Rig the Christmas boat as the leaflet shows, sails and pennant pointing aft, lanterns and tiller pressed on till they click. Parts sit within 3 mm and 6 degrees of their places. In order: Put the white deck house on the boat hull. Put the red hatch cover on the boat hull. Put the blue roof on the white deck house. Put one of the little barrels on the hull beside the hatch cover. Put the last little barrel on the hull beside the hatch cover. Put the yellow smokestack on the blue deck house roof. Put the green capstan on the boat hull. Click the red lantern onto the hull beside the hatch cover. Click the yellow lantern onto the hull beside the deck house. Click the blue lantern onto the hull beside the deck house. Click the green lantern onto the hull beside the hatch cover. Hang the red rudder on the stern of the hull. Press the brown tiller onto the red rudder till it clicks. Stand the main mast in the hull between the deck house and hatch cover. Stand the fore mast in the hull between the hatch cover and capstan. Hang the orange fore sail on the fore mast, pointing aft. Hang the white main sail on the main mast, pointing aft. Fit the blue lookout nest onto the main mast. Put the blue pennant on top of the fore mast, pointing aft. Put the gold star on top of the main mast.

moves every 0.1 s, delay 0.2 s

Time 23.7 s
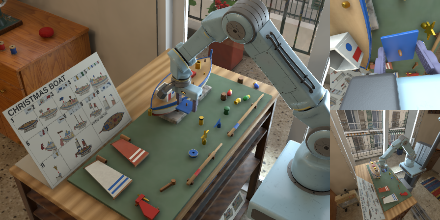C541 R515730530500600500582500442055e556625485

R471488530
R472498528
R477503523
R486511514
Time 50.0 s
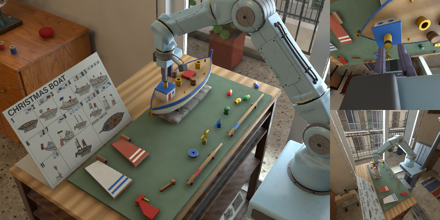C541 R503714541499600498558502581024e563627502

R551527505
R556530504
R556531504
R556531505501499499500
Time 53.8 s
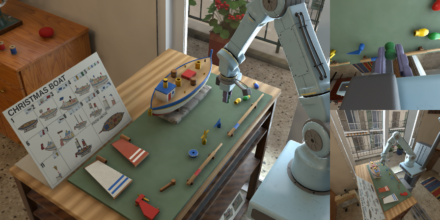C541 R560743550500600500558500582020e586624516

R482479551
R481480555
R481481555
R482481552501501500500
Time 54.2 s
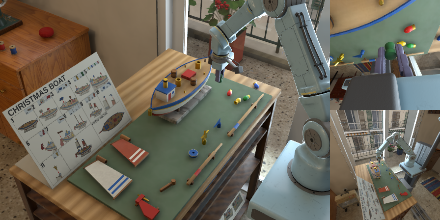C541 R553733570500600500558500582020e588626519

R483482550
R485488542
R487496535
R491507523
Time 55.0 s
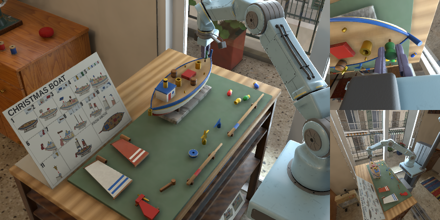C541 R542729601500600500558500581020e581649535

hold
R500502500
R500503500
R500504500500499500500
R500504500
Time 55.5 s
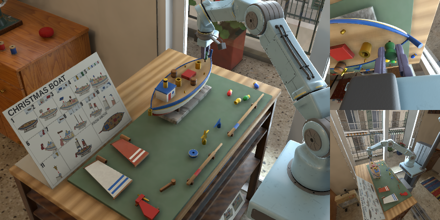C541 R541729601500600501558500581020e580649535

R501504500
R500504500
R500505500
R500505500
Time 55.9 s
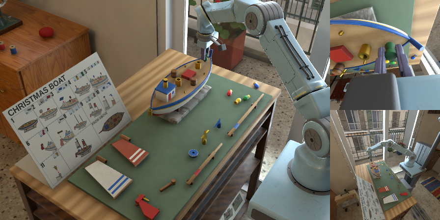C541 R542731601500600501557500582020e580650535

R500504500
R500504500
hold
hold
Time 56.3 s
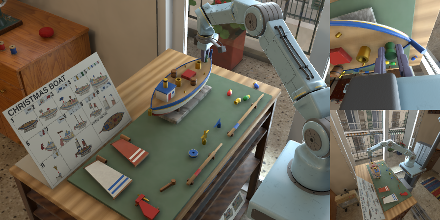C541 R542733601500600501557500582020e580651536

R500500500500500500510
R500500500500500500508
R499500499
R499497498
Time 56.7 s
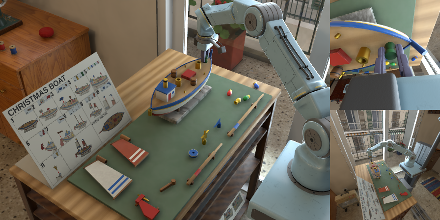C541 R542733601500600501557500582022e580651536

R499487499500499500500
R501477499499497499500
R506475495497490496500
R512481490496482492500
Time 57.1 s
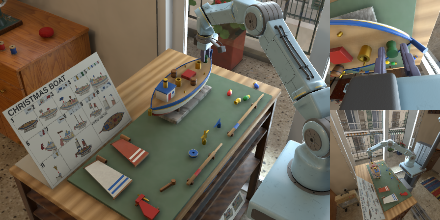C541 R541731601500600501557500582028e580650535

R517492486495476489500
R520504484495473487500
R521509485497472486500
R521510485498471485500e498490492
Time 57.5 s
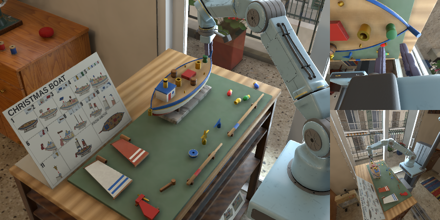C541 R546723597511599497535499594028e580646532

R520510486499471485500
R519509489501472486500
R518509489503472486500
R517508489504472486500
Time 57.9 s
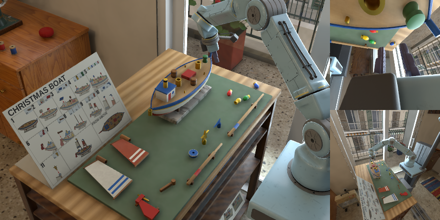C541 R555728590532595503492499600028e579641529

R517509489506472487500
R517509489507471487500
R517509489509472488500
R515511490509473490500
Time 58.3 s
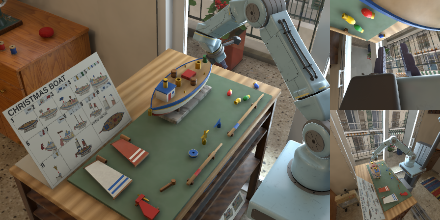C541 R563732586545585526450499587028e576635522

R511511492508478493500
R508511494507482495500
R506511496506485495500
R505513497506486496500
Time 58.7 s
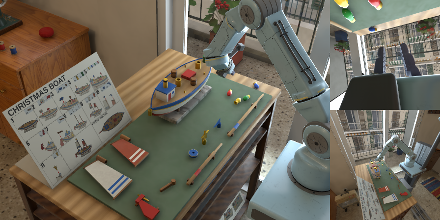C541 R570736581541574554421499561028e569631513

R503517498506486497500
R502520499506487497500
R500524499505490498500
R499526499
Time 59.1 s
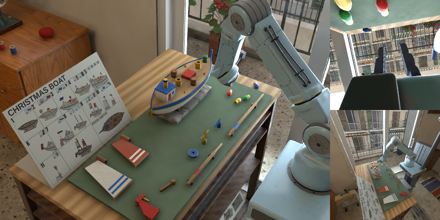C541 R572742580531566568409500542028e563635511

R500520500
hold
R500501500
hold
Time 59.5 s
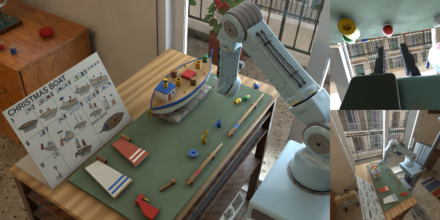C541 R572752579526562574406500534028e560643516

hold
R500504500
R500509501
R499513501
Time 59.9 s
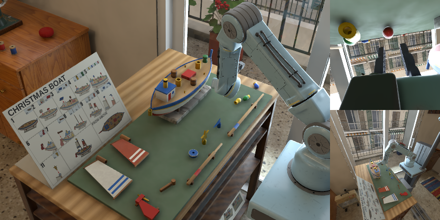C541 R572753579526562574406500534028e560643516

R500514500500500501500
R499512500
R499509500
R498505500
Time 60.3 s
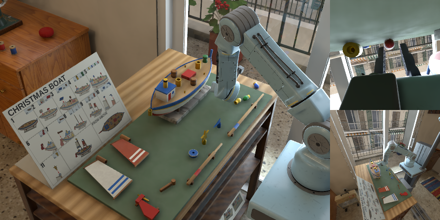C541 R572758579526563574406499534028e559647519

hold
hold
R500500500500499500480
hold
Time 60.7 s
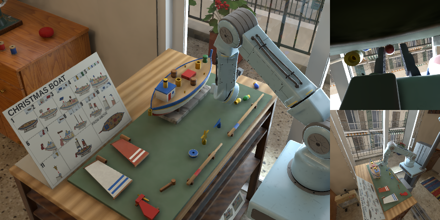C541 R572760580526563574406499534028e558650520

hold
hold
hold
hold
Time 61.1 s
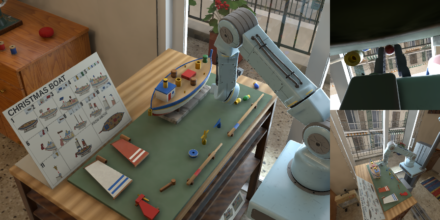C541 R572760580525563574406499533018e558649520

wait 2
R500489500499502502500
R499478500498503506500
R498471499496506514500
R496467498493510522500
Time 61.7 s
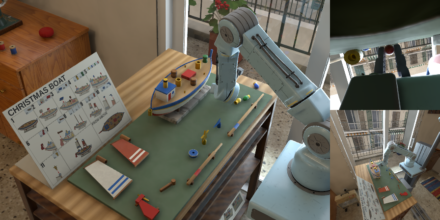C541 R572758580525563573406498534017e559648519

R493464497490512527500
R491464496489512529500e545460488
R489466496488512529500
R488470496487512527500
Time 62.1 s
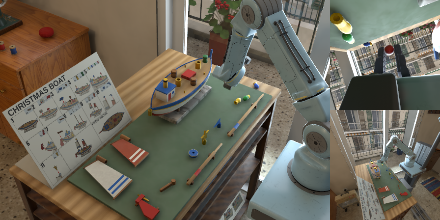C541 R570744579514576564415476548017e575630516

R487478498489509522500e501486481
R487486501492505515500e479496481
R488490501494503511500e474501483
R489490502494503510500e482502489
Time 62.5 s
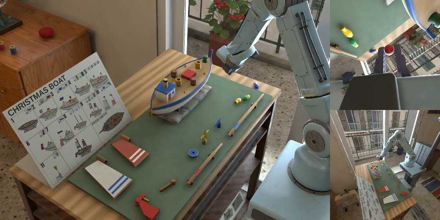C541 R565731577491587549439457566017e584619509

R489490502494503509500e493501495
R484492503491503512500e498502501
R474492505485504517500e499507509
R467494508481504518500
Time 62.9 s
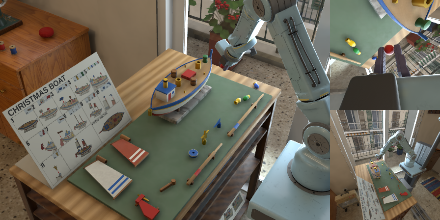C541 R560727578480589541449455573017e577620504

R466497509479503517500
R465498509478501515500
R465498511479499513500
R465497513481498511500
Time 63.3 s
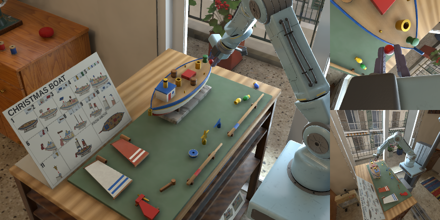C541 R546724580459589518464466587017e576625510

R465496516483496509500
R468499516485495507500
R474504515488495505500
R482511511491496503500
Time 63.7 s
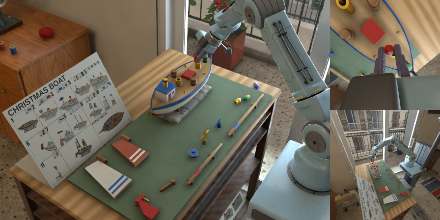C541 R531723586446583491464487593017e576637523

R492516505494497501500
R497515501496498500500
hold
hold
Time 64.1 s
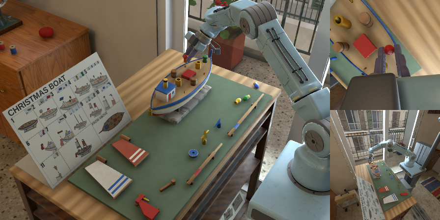C541 R523727590443579475459499591017e576651533

hold
R500501499
R500502499500501499500
R500503499
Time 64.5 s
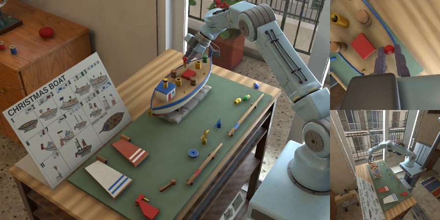C541 R523729590444578474458500591017e576653534

R500505500
R500505500
R500505500
R500505500
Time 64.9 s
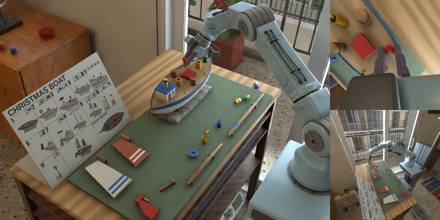C541 R523730590444579474459501591017e575653534

R500505500
R500505500
R500505500
R500507500
